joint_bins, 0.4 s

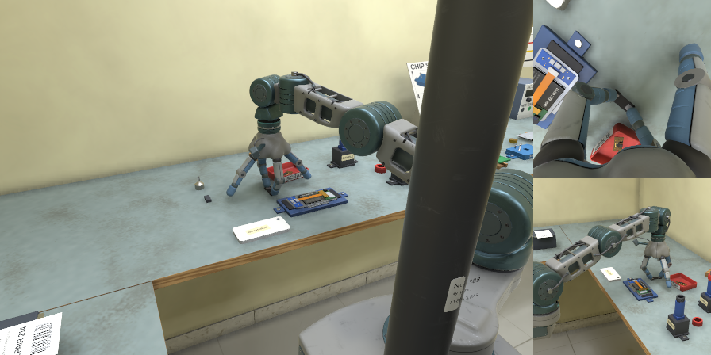R joints 64 -88 64 26 -13 90 32, 615 83 18, 0 0 -100, 100 10 0, 30, tips 0 -25 156, 114 0 146, 0 24 156, -115 0 145. Torso joints 466. Base. Camera -247 356 465, 87 -26 -42, -30 -95 -3

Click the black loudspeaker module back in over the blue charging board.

124 131 116 139 129 128 127 24 128 130 126 123 128 132 128 124 126 134 128 132 128 128 128 128
